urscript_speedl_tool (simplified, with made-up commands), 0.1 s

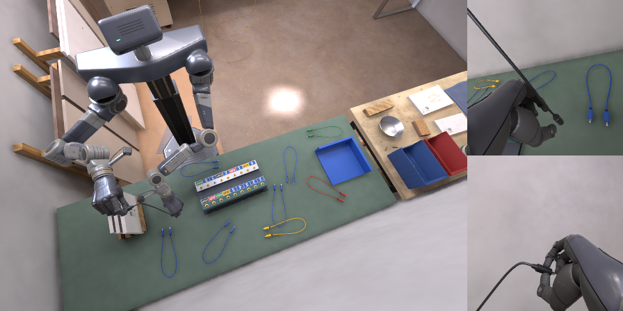R -331 704 60, 44 56 -70, 24 -83 -51, 0, tips 16 35 106, 20 56 106, 6 45 63, -10 43 56, -22 42 51. L -293 1121 102, -11 96 -25, -73 9 68, 13, tips 15 -27 124, 15 -67 125, 6 -44 75, -10 -40 66, -21 -39 60. Base. Camera 2131, 1 94 35, 100 -1 0

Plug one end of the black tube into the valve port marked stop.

right: speedl(in_tool([0.000, 0.000, 0.000, 0.00, 0.00, 0.00]), a=5)
right: rq_move(254)
right: set_thumb([0.000, 0.000, 0.000])
right: set_index([0.000, 0.000, 0.000])
right: set_middle([0.000, 0.000, 0.000])
right: set_ring([0.000, 0.000, 0.000])
right: set_little([0.000, 0.000, 0.000])
left: speedl(in_tool([0.043, 0.009, 0.008, 0.00, 0.00, 0.00]), a=5)
left: rq_move(219)
left: set_thumb([0.000, 0.000, 0.000])
left: set_index([0.000, 0.000, 0.000])
left: set_middle([0.000, 0.000, 0.000])
left: set_ring([0.000, 0.000, 0.000])
left: set_little([0.000, 0.000, 0.000])
set_base([0.000, 0.000, 0.00])
